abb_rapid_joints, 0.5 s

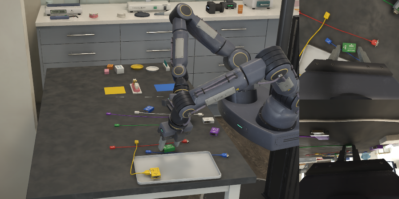R joints 14 46 33 118 36 5 75, 438 41 838, 21 73 -65, -96 28 0, 17. L joints 21 45 21 76 -12 59 -84, 574 210 847, 5 -42 -91, -99 -12 0, 55. Torso joints 439. Camera 1091 1427 1616, -31 -86 -41, -94 34 1
T_ROB_R: MoveAbsJ [14.4,46.0,33.1,117.8,35.8,5.2,75.1], vmax, fine, tool0;
T_ROB_R: g_MoveTo 17.5;
T_ROB_L: MoveAbsJ [21.2,45.2,21.5,75.6,-11.5,59.1,-83.8], vmax, fine, tool0;
T_ROB_L: g_MoveTo 55.3;
Set_torso [438.5];

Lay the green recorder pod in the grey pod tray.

T_ROB_R: g_MoveTo 0.0;
T_ROB_L: MoveAbsJ [21.1,46.1,21.2,76.0,-11.8,57.8,-83.8], vmax, fine, tool0;
T_ROB_L: g_MoveTo 15.3;
